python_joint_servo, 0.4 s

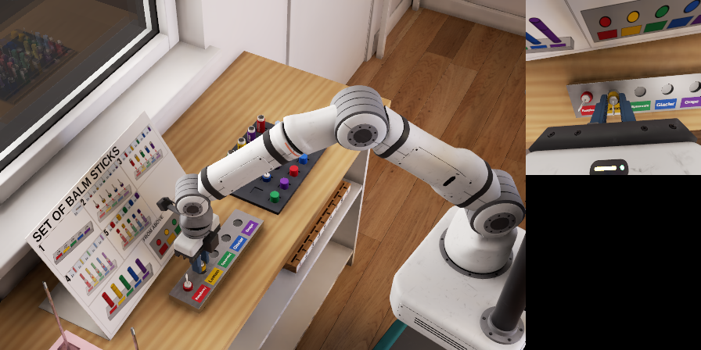R joints -42 45 82 0 54 33, 523 424 849, -1 0 -100, 16 -99 0, 20. Torso joints 437. Camera -202 1101 2148, 44 -54 -72, -78 -63 0
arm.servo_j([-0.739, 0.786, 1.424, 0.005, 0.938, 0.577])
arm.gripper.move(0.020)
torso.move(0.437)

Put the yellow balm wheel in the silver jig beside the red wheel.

arm.servo_j([-0.739, 0.805, 1.435, 0.005, 0.909, 0.576])
arm.gripper.move(0.000)
